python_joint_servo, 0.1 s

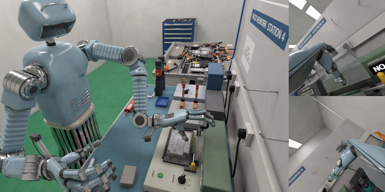R joints -14 25 27 126 78 -12 44, 452 -364 342, 66 74 14, 68 -67 31, 108, tips 16 23 126, 25 155 127, 7 155 127, -11 156 122, -28 156 103. L joints 98 10 -128 77 -164 86 -33, 682 -30 173, 68 5 -73, -72 -15 -67, 108, tips 17 -23 126, 24 -155 127, 6 -156 127, -12 -157 122, -28 -156 103. Torso joints 467. Camera 668 -607 681, -30 81 -51, 95 31 -7
right.servo_j([-0.243, 0.438, 0.476, 2.205, 1.358, -0.216, 0.768])
right.gripper.move(0.108)
right.move_thumb(0.016, 0.023, 0.126)
right.move_index(0.025, 0.155, 0.127)
right.move_middle(0.007, 0.155, 0.127)
right.move_ring(-0.011, 0.156, 0.122)
right.move_little(-0.028, 0.156, 0.103)
left.servo_j([1.708, 0.179, -2.234, 1.346, -2.868, 1.493, -0.583])
left.gripper.move(0.108)
left.move_thumb(0.017, -0.023, 0.126)
left.move_index(0.024, -0.155, 0.127)
left.move_middle(0.006, -0.156, 0.127)
left.move_ring(-0.012, -0.157, 0.122)
left.move_little(-0.028, -0.156, 0.103)
torso.move(0.467)

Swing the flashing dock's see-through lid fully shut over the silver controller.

right.servo_j([-0.243, 0.439, 0.476, 2.205, 1.359, -0.215, 0.767])
left.servo_j([1.735, 0.197, -2.227, 1.471, -2.853, 1.577, -0.568])
left.move_thumb(0.016, -0.023, 0.127)
left.move_index(0.025, -0.156, 0.127)
left.move_ring(-0.012, -0.156, 0.122)
